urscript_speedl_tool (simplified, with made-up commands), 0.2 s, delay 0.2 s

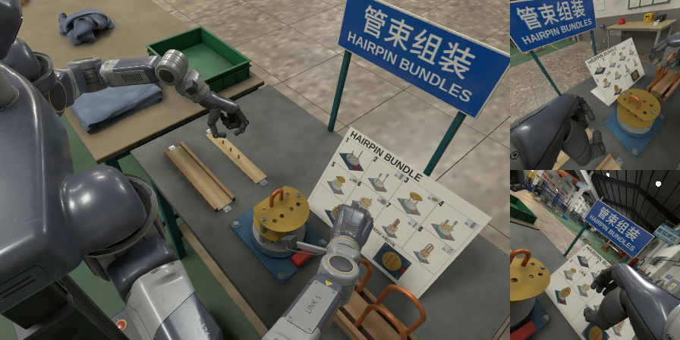R 209 697 429, 18 89 43, 38 -46 80, 36, tips 15 21 124, 21 72 125, 5 72 125, -12 72 122, -27 75 110. L -64 659 691, 13 90 -40, -95 0 -32, 11, tips 18 -29 106, 18 -65 108, 6 -43 74, -10 -40 66, -22 -39 60. Base. Camera 942, 0 76 66, 100 -1 0

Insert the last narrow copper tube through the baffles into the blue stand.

right: speedl(in_tool([-0.121, -0.031, 0.020, 0.01, -0.32, 0.57]), a=5)
right: rq_move(159)
right: set_thumb([0.000, 0.000, 0.000])
right: set_index([0.000, 0.000, 0.000])
right: set_middle([0.000, 0.000, 0.000])
right: set_ring([0.000, 0.000, 0.000])
right: set_little([0.000, 0.000, 0.000])
left: speedl(in_tool([0.000, 0.000, 0.000, 0.00, 0.00, 0.00]), a=5)
left: rq_move(227)
left: set_thumb([0.000, 0.000, 0.000])
left: set_index([0.000, 0.000, 0.000])
left: set_middle([0.000, 0.000, 0.000])
left: set_ring([0.000, 0.000, 0.000])
left: set_little([0.000, 0.000, 0.000])
set_base([0.000, 0.000, 0.00])
